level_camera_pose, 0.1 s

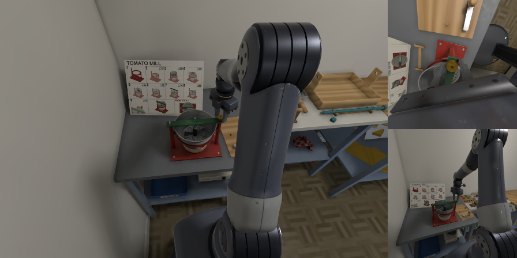R 114 565 525, 0 100 0, 60 0 -80, 34. Base. Head -12 51. Camera 777, 0 78 63, 100 0 0
R528641381500600500560500420034 B500500500 E500500

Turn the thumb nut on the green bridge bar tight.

R528641381500600500591500459034 E501500
